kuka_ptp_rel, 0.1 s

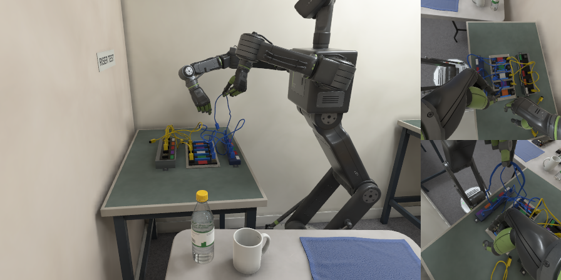R joints 94 29 -106 61 119 -98 -77, 488 -237 177, -21 -47 -86, -45 82 -34, 16, tips 15 26 124, 15 69 126, 6 43 75, -10 41 66, -21 39 60. L joints 107 -10 -93 95 85 -98 -134, 404 -130 285, 63 -38 -68, 16 -79 59, 0, tips 15 -37 125, 17 -51 126, 6 -45 63, -10 -43 56, -22 -42 51. Torso joints 457. Base. Camera 521 1203 553, -3 -94 -35, -100 4 -1

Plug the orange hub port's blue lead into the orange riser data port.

R: GRIP(16.1)
L: PTP_REL {A1 0.00, A2 -0.23, A3 0.06, A4 0.34, A5 -0.87, A6 0.94, A7 -2.68}
L: GRIP(0.2)
